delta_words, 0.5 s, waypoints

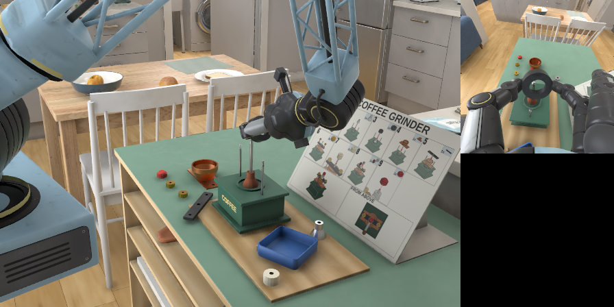R 73 416 1116, -42 48 77, 87 -4 50, 50, tips 0 -38 176, 30 107 171, 0 35 178, -30 101 174. Camera 1445, 0 39 92, 100 0 0

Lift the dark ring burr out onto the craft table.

R left 7 up 34 away 44 tipnear 11 ccw 4 tipright 13 close 15t500526492i500500500m500464487r500498501
